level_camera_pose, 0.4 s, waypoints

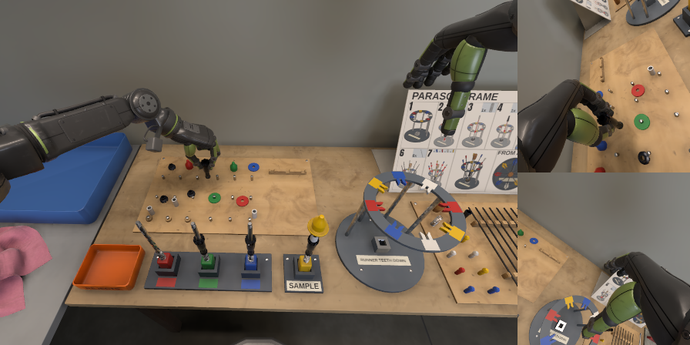R 252 207 321, 0 100 0, 0 0 100, 96, tips 15 -12 123, 21 106 124, 4 106 125, -13 107 122, -28 104 102. L -146 499 467, 0 100 0, -96 0 -28, 8, tips 15 -33 124, 24 -57 126, 6 -55 125, -10 -40 59, -21 -40 53. Base. Head 0 49. Camera 619, 0 75 66, 100 0 0
R563552330500600500500500600096t500500500i500500500m500500500r500500500l500500500 L464625367500600500404500472008t500500500i500500500m500500500r500500500l500500500 B500500500 E500500

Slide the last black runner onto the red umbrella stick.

L459610349500600499402500479000t502488497i498508497m500505498r500499499l500499497
